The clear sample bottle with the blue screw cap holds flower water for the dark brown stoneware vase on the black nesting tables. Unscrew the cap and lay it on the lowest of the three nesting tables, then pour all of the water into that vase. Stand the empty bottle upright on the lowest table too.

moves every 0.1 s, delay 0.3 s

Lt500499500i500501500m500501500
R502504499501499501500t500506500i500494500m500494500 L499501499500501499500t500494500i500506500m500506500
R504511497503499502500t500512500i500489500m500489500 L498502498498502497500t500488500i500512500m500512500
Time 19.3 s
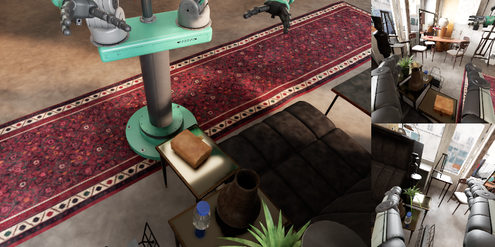C549 R452575393560507421427465441126t500425646i512574647m488574647e395528493 L576609465449507414414495550126t500575645i512426647m488426647e601564573

R508524494506498504500t500511500i500489500m500489500 L495505497496504492500t500489500i500511500m500511500
R512538491509496507500t500509499i500490499m500490499 L492507495495506488500t500491500i500511500m500511500
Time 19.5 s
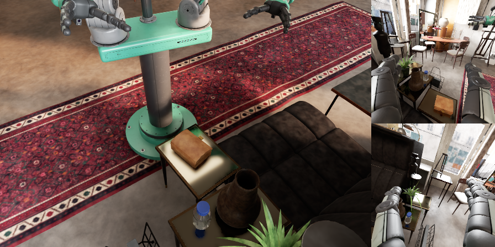C549 R452575393560507421427465441126t500425646i512573647m488573647e395528493 L576609465449507414414495550126t500574646i512427647m488427647e601564573

R515548488511494509500t500507500i500491500m500491500 L490508493494508486500t500493500i500511500m500511500
R517552487512494510500t500506500i500496500m500496500 L489509492493509484500t500494500i500509500m500509500
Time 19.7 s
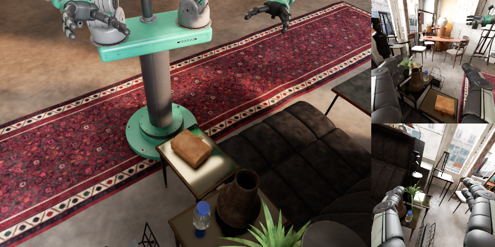C549 R453577392561509421428465440118t500432646i512567647m488567647e395528492 L576610464448507415414497552118t500568646i512433647m488433647e601565572

R517551486512495510500t500499500e505513462 L488509493492509484500t500494500i500504500m500504500
R517552486513495510500t500503501i500493500m500493500e506515461 L487508493492509484500t500497500i500499500m500499500
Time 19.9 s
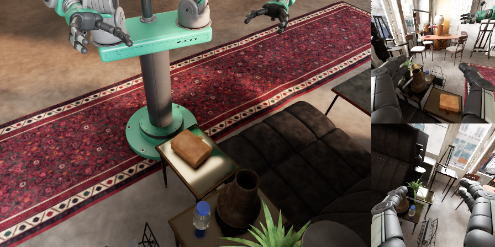C549 R456587390563519425433466434102t500439646i512559647m488559647e396529487 L573612463444509417418509556102t500561646i512441647m488441647e602566570

R518552487513494510500t500499500i500498500m500498500 L487508493492509484500t500497501i500507500m500507500
R517553486512495510500t500502500 L487508493493509484500t500501500i500502500m500502500
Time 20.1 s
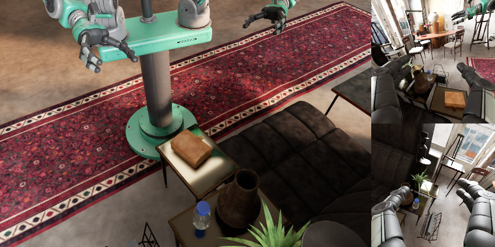C549 R460599387565530430438468429096t500443646i512556647m488556647e397532479 L571614462440511421423522561092t500557646i512447647m488447647e603566567

R517551486511495509500t500512500i500492500m500492500 L488509493493508484500t500499500i500500499m500500499
R517553487510496507500t500502500i500501500m500501500 L489508492492508484500t500489499i500506500m500506500
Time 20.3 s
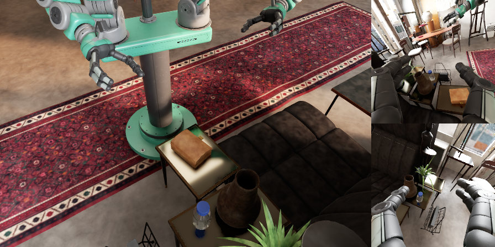C549 R463607385565538435442470424096t500442646i512555647m488555647e398535470 L569615461437513423429531563091t500555646i512447647m488447647e604567563

R517552486509497506500t500504500i500498500m500498500 L489508492492509484500t500498499i500499500m500499500
R518554487508497504500t500496499i500504500m500504500e530527462 L488509493493509484500
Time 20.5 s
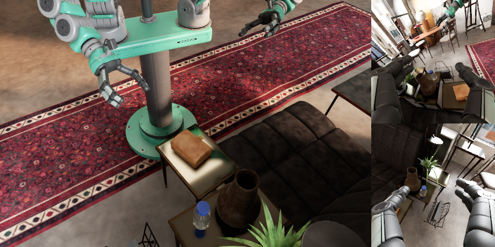C549 R467621382565550443449474418093t500443646i512553647m488553647e402538461 L565617459433517427440545566087t500555646i512450647m488450647e604567560

R517553487507497503500 L488509493493509483500t500504500
R517553487506498501500 L488509493493509484500
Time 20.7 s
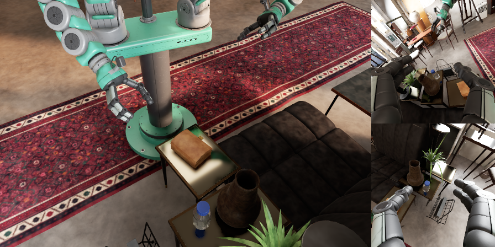C549 R470630379565556448452476416083t500449646i512550647m488550647e408542453 L563619458432520429447553566084t500552646i512451647m488451647e604567557

R518553487505499499500 L488509493493508484500
R517553487503499498500 L487509493492508484500
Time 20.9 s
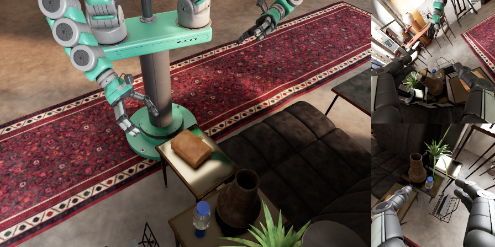C549 R474641377564561453455480413086t500448646i512551647m488551647e414548444 L561621456430524433458562566083t500551646i512451647m488451647e603566553

R517553487502500497500 L487508493492509484500
R517553487501501495500e505553471 L487508493493509484500
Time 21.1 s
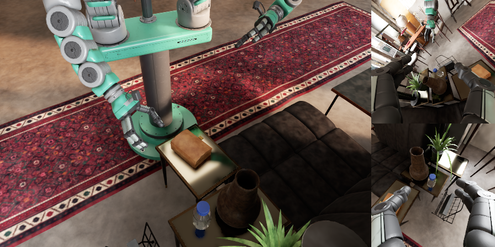C549 R478655373564564458457485411091t500445645i512553647m488553647e419556436 L558623455428530437473572564086t500553646i512449647m488449647e602565550

R518553487500501493500 L487508493493509484500
R517554487499502492500 L487508492493509483500
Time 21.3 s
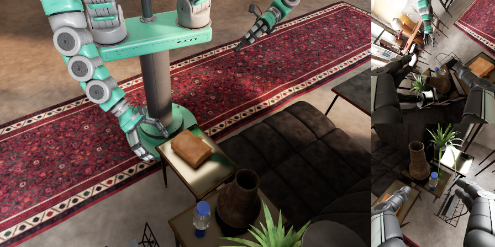C549 R482667370566564460458488410091t500445645i512553647m488553647e420565429 L555625453429535439486578561086t500553646i512449647m488449647e601564548

R515554486498503491500 L487508492493509483500
R515554487498503490500 L487508493492509484500
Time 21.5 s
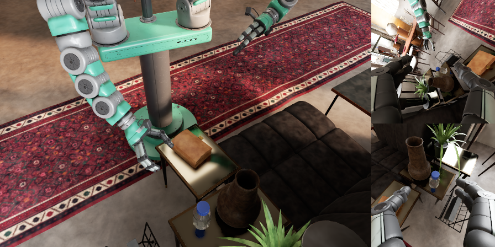C549 R486678368568562461457491410091t500445645i512553647m488553647e422576422 L552627452429540442499582557086t500553646i512449647m488449647e600563545

R515554487498503490500 L487509493492509485500
R515553487497504490500 L488509492493508485500
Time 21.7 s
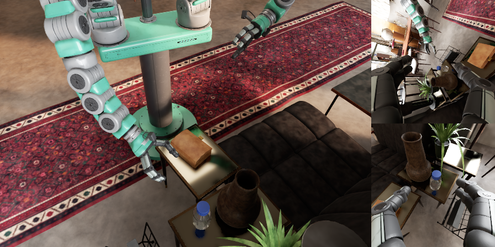C549 R489687366570559461456492410091t500445645i512553647m488553647e423589417 L550629451430544444510584554086t500553646i512449647m488449647e598561541

R515551488497504491500 L488508492493508485500
R515548487497503491500 L488508493493508485500
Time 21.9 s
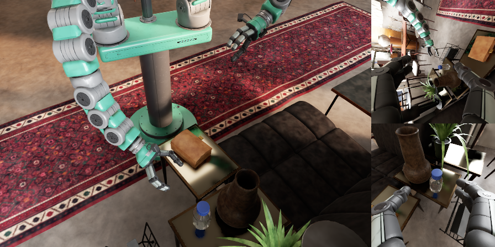C549 R493701362574553459454495411091t500445645i512553647m488553647e424603413 L547631449432550446526585546086t500553646i512449647m488449647e595560539

R512542489498503492500 L491508493494507487500
R508530492498503494500 L493506495496505491500
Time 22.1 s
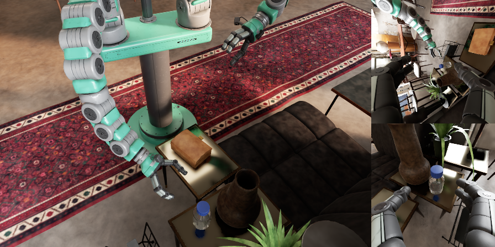C549 R496712360577547457452497412091t500445645i512553647m488553647e428617410 L544633447434554448538584539086t500553646i512449647m488449647e593559536

R504518495498503496500 L496503497498503495500
R502505496
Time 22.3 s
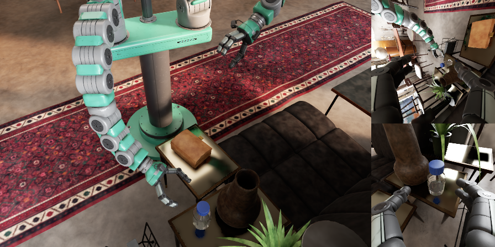C549 R500722358579542456452499413091t500445645i512553647m488553647e432630409 L542635446437559448549581532086t500553646i512449647m488449647e591557534

L500500500
L500500500500500500500
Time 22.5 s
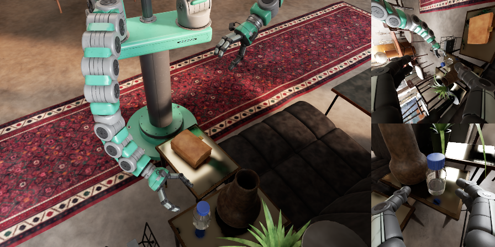C549 R501728356580539454450500413091t500445645i512553647m488553647e436640409 L541636445439561449554579529086t500553646i512449647m488449647e590557532

R500500500500500500500
hold
